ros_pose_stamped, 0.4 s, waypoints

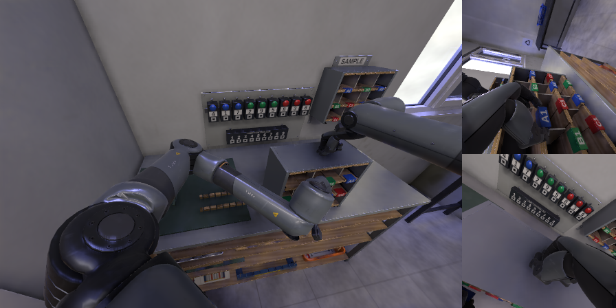R 687 35 280, -14 -7 -99, 76 63 -16, 0, tips 37 65 99, 25 45 63, 6 40 65, -13 37 59. L 554 48 204, 45 46 -77, -80 58 -12, 18, tips 16 -22 123, 25 -68 125, 6 -45 65, -13 -42 57. Base. Head 37 38. Camera 112 51 644, 63 47 -61, 60 -80 0
right_pose: {position: {x: 0.6874, y: 0.0347, z: 0.2798}, orientation: {x: -0.423, y: -0.902, z: 0.064, w: 0.049}}
right_gripper: {position: 0.0000}
right_thumb: {thumb_x: 0.0367, thumb_y: 0.0646, thumb_z: 0.0993}
right_index: {index_x: 0.0250, index_y: 0.0446, index_z: 0.0628}
right_middle: {middle_x: 0.0056, middle_y: 0.0402, middle_z: 0.0648}
right_ring: {ring_x: -0.0130, ring_y: 0.0375, ring_z: 0.0593}
left_pose: {position: {x: 0.5540, y: 0.0480, z: 0.2039}, orientation: {x: -0.447, y: 0.828, z: 0.100, w: 0.324}}
left_gripper: {position: 0.0179}
left_thumb: {thumb_x: 0.0160, thumb_y: -0.0219, thumb_z: 0.1229}
left_index: {index_x: 0.0254, index_y: -0.0677, index_z: 0.1246}
left_middle: {middle_x: 0.0056, middle_y: -0.0450, middle_z: 0.0646}
left_ring: {ring_x: -0.0135, ring_y: -0.0421, ring_z: 0.0574}
base: {forward: 0.0000, left: 0.0000, turn_left: 0.000}
head: {pan: 0.641, tilt: 0.663}

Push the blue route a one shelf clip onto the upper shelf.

right_pose: {position: {x: 0.6869, y: 0.0312, z: 0.2541}, orientation: {x: -0.422, y: -0.901, z: 0.090, w: 0.053}}
right_thumb: {thumb_x: 0.0362, thumb_y: 0.0496, thumb_z: 0.1141}
right_index: {index_x: 0.0250, index_y: 0.0445, index_z: 0.0638}
right_middle: {middle_x: 0.0056, middle_y: 0.0399, middle_z: 0.0649}
right_ring: {ring_x: -0.0134, ring_y: 0.0375, ring_z: 0.0598}
left_pose: {position: {x: 0.5636, y: 0.0586, z: 0.1974}, orientation: {x: -0.457, y: 0.824, z: 0.108, w: 0.318}}
left_gripper: {position: 0.0029}
left_thumb: {thumb_x: 0.0171, thumb_y: -0.0277, thumb_z: 0.1220}
left_index: {index_x: 0.0254, index_y: -0.0626, index_z: 0.1236}
left_middle: {middle_x: 0.0056, middle_y: -0.0450, middle_z: 0.0647}
left_ring: {ring_x: -0.0136, ring_y: -0.0421, ring_z: 0.0575}
